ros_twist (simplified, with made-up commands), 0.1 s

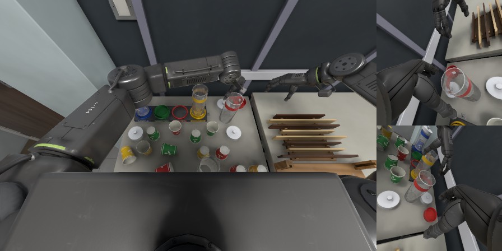R 490 -393 214, 2 1 -100, 59 81 2, 75, tips 12 -5 105, 18 83 105, 3 83 105, -10 84 102, -23 83 89. L 512 -207 201, 0 1 -100, -66 75 1, 81, tips 12 12 102, 18 -90 104, 3 -92 104, -10 -92 101, -23 -89 85. Base. Head 0 63. Camera 117 -3 647, 45 0 -89, 0 -100 0

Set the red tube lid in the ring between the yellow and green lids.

right_twist: {linear: {x: -0.031, y: -0.159, z: -0.046}, angular: {x: 0.00, y: 0.02, z: -0.10}}
right_gripper: {position: 0.075}
right_thumb: {thumb_x: 0.000, thumb_y: 0.000, thumb_z: 0.000}
right_index: {index_x: 0.000, index_y: 0.000, index_z: 0.000}
right_middle: {middle_x: 0.000, middle_y: 0.000, middle_z: 0.000}
right_ring: {ring_x: 0.000, ring_y: 0.000, ring_z: 0.000}
right_little: {little_x: 0.000, little_y: 0.000, little_z: 0.000}
left_twist: {linear: {x: 0.006, y: -0.055, z: -0.045}, angular: {x: 0.01, y: 0.03, z: -0.13}}
left_gripper: {position: 0.081}
left_thumb: {thumb_x: 0.000, thumb_y: 0.000, thumb_z: 0.000}
left_index: {index_x: 0.000, index_y: 0.000, index_z: 0.000}
left_middle: {middle_x: 0.000, middle_y: 0.000, middle_z: 0.000}
left_ring: {ring_x: 0.000, ring_y: 0.000, ring_z: 0.000}
left_little: {little_x: 0.000, little_y: 0.000, little_z: 0.000}
cmd_vel: {linear: {x: 0.000, y: 0.000}, angular: {z: 0.00}}
head: {pan: 0.00, tilt: 0.00}
